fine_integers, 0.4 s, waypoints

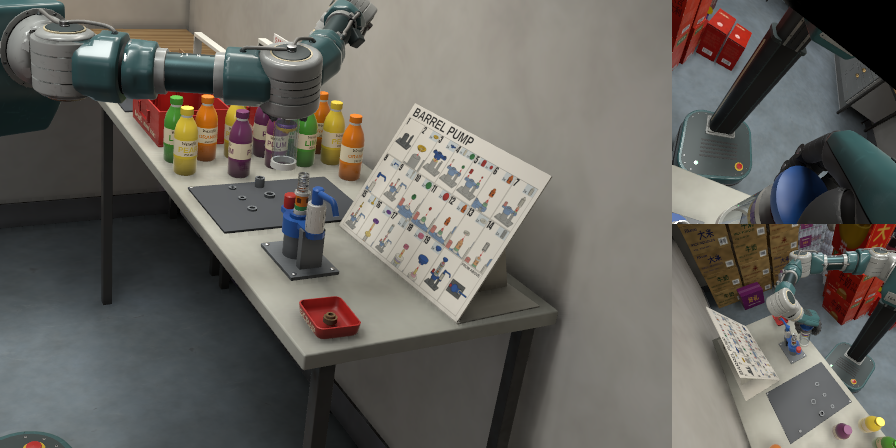R 486 -217 273, 0 2 -100, -87 50 1, 41, tips 15 17 125, 21 73 125, 4 73 126, -12 66 122, -28 69 109. Base. Camera -603 -1378 763, 67 62 -40, 71 -70 11
48554,-21709,27329,-15735,27095,225,4108,1541,1678,12453,2129,7313,12539,350,7258,12566,-1214,6599,12183,-2762,6861,10941,0,0,0

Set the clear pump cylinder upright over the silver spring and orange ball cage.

48531,-27237,29651,-20982,23428,79,2648,1627,3203,12234,2081,6481,12370,452,6633,12438,-1215,6592,12185,-2754,6846,10939,-14,-1,2
